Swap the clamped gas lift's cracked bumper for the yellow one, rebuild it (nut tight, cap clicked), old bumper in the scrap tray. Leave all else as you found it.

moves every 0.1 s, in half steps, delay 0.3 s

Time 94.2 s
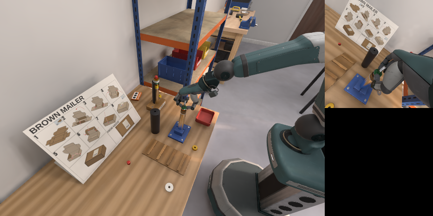C544 R528621377492598484411500545009t517530606i518563608m507543569e639539356

R500486500
R500470500
R500458500m500501498
R500448500
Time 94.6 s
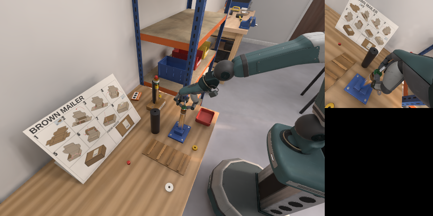C544 R528620377493598484411500545009t517530606i518563608m507543565e640539356

R500446500
R500452500
R500460500
R500476500
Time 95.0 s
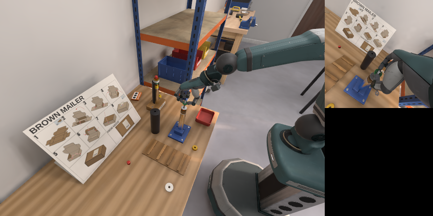C544 R527611377492598484411500545009t517530606i518563608m507544563e643538355

hold
hold
R500500500
R501500502
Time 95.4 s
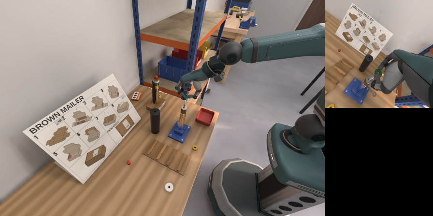C544 R528604377492598484411500545009t517530606i518563608m507544563e644538355

R504500513500502500500
R507504528500506500500
R514516551500512500500
R520532572500516500500
R522550581500516500500
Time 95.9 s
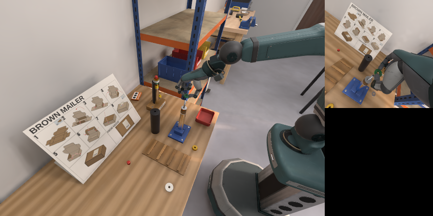C544 R528604380492598485412500547009t517530606i518563608m507544563e644538355

R520568575500516500500
R518580567500514500500
R517588561501512502500
R517590556503510501500
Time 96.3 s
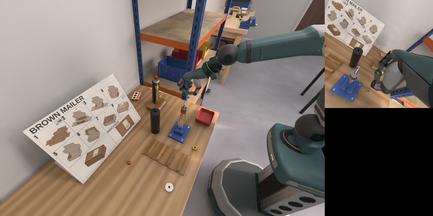C544 R532614394490598485418500557009t517530606i518563608m507544563e642538358

R516592555500510500500
R516590555500512500500
R516590555500510500500
R516590555500510500500
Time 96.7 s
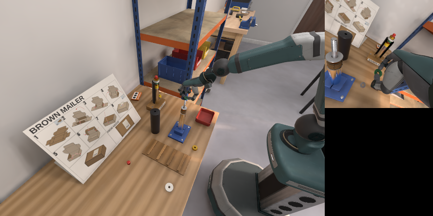C544 R535633406489598486423500563009t517530606i518563608m507544563e636541363

R517592552500510500500
R514588542501508502500
R509582531501506502500
R505564515
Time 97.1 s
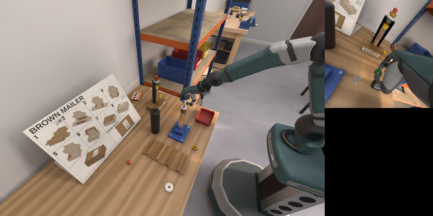C544 R538652416488598487428501569009t517530606i518563608m507544563e627546371

R504544507
R504526503
R501516502t501502499i501496499
R500508500t500501500i500498500
